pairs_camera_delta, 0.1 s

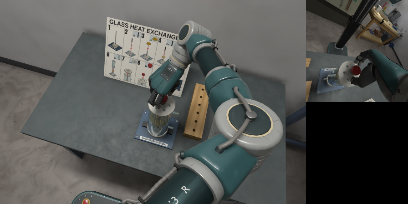R 36 -12 684, -6 46 89, -72 60 -35, 44, tips 15 17 124, 24 76 125, 6 76 125, -10 40 66, -21 39 59. Base. Camera 918, 4 -46 -89

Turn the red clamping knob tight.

position x=+2 y=-1 z=+0 rotation rx=+1.0 ry=-10.4 rz=-21.6 grip=-9 thumb thumb_x=+0 thumb_y=+5 thumb_z=+0 index index_x=+0 index_y=-5 index_z=+0 middle middle_x=+0 middle_y=-4 middle_z=+0 ring ring_x=+0 ring_y=+0 ring_z=+0 little little_x=+0 little_y=+0 little_z=+0 | base forward=+0 left=+0 turn_left=+0.0
